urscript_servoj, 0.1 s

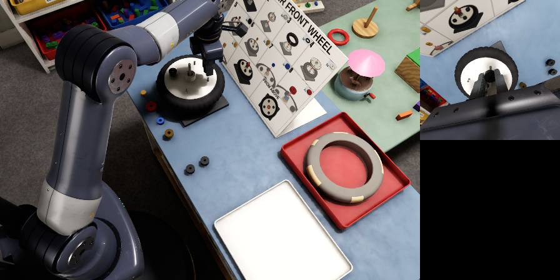R joints -28 45 56 0 78 -140, 557 261 141, -1 0 -100, -22 -98 0, 23. Torso joints 412. Base. Camera 249 -266 843, 24 41 -88, 86 -51 0
servoj([-0.4815, 0.7940, 0.9852, 0.0034, 1.3675, -2.4367])
rq_move(202)
set_torso([0.412])
set_base([0.000, 0.000, 0.0000])

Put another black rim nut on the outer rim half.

servoj([-0.4807, 0.7946, 0.9901, 0.0033, 1.3617, -2.4376])
rq_move(252)
set_base([0.000, 0.000, 0.0001])
